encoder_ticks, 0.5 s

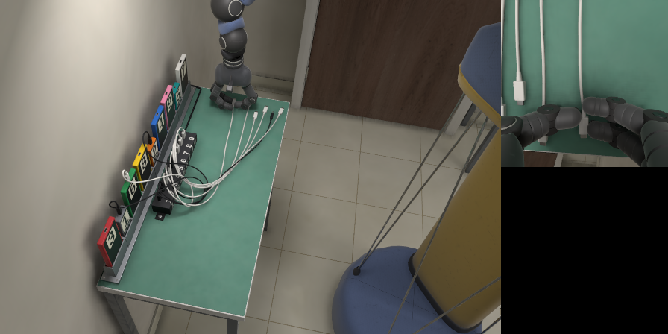R joints 5 77 -39 99 -59 -18 134, 459 -662 802, -1 0 -100, 82 -57 -1, 3, tips 0 -15 158, 15 7 159, -15 14 159. Torso joints 928. Base. Camera 896 324 1889, -28 -54 -79, -91 41 4
2106,2919,1605,3172,1378,1841,3573,3,0,-15,158,15,7,159,-15,14,159,928,0,0,2048

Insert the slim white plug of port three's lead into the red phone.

2106,2943,1614,3198,1366,1853,3595,0,0,-13,157,15,4,158,-15,11,159,928,0,0,2048
